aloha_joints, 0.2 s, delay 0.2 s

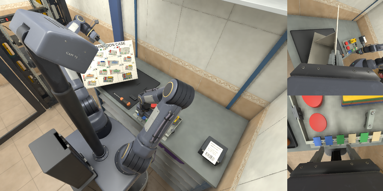R joints -21 40 18 121 -44 42 74, 320 -17 60, 0 0 -100, 0 -100 0, 74. L joints 76 29 55 55 7 97 -48, 441 486 346, 37 -65 -66, -43 -75 50, 3. Torso joints 575. Base. Camera -79 -349 902, 49 43 -76, 68 -73 2
[1.319, 0.507, 0.956, 0.954, 0.128, 1.693, -0.834, 0.02, -0.365, 0.693, 0.308, 2.120, -0.761, 0.730, 1.293, 0.67, 0.575, 0.000, 0.000, 0.000]

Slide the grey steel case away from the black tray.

[1.319, 0.508, 0.956, 0.952, 0.130, 1.697, -0.830, 0.00, -0.390, 0.780, 0.235, 2.122, -0.842, 0.635, 1.352, 0.67, 0.575, 0.000, 0.000, 0.000]
